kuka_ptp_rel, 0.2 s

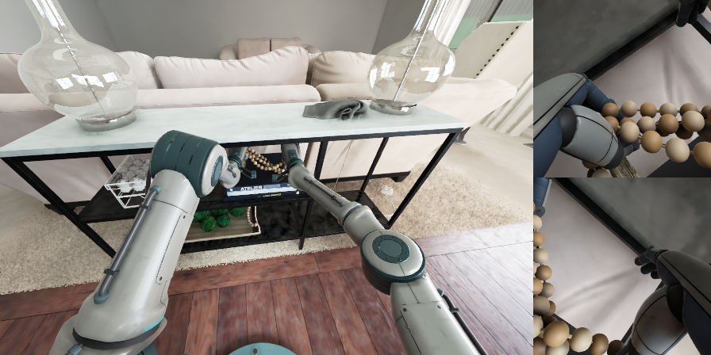R joints 90 -9 69 35 -31 23 -53, 802 176 596, 73 37 -58, 51 28 81, 93, tips 16 -32 110, 21 127 103, 4 127 107, -13 128 103, -34 115 88. L joints 127 0 -16 86 -18 58 -1, 771 330 598, 81 12 -58, -57 -8 -82, 0, tips 22 -39 122, 21 -54 121, 5 -51 121, -12 -52 117, -26 -53 107. Torso joints 343. Camera 131 27 1010, 74 24 -63, 31 -95 0

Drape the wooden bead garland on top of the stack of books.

R: PTP_REL {A1 -0.01, A2 -0.02, A3 0.01, A4 -0.03, A5 -0.07, A6 0.01, A7 0.03}
R: SET_thumb({thumb_x 0.1, thumb_y -2.5, thumb_z -5.4})
R: SET_index({index_x 0.3, index_y 1.9, index_z -2.5})
R: SET_middle({middle_x -0.7, middle_y 2.3, middle_z -3.1})
R: SET_little({little_x 1.9, little_y 1.2, little_z -0.8})
L: PTP_REL {A1 0.06, A2 -0.02, A3 -0.01, A4 0.07, A5 -0.01, A6 0.04, A7 0.00}
L: GRIP(0.5)
